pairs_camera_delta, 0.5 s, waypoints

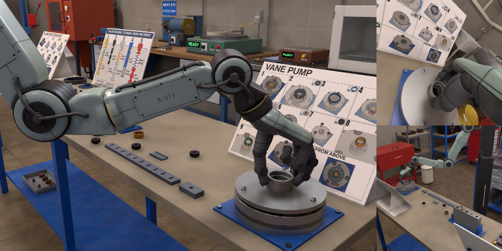R 194 107 774, 0 95 31, 98 -5 16, 47, tips 20 22 149, 31 88 150, 7 88 150, -14 52 67. Base. Camera 430, 0 -95 -31

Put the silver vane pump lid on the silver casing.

position x=-1 y=+4 z=+1 rotation rx=-0.2 ry=-1.0 rz=-0.2 grip=+2 thumb thumb_x=+0 thumb_y=-1 thumb_z=+0 index index_x=+0 index_y=+2 index_z=+0 middle middle_x=+0 middle_y=+1 middle_z=+0 ring ring_x=+0 ring_y=+0 ring_z=+0 | base forward=+0 left=+0 turn_left=+0.0
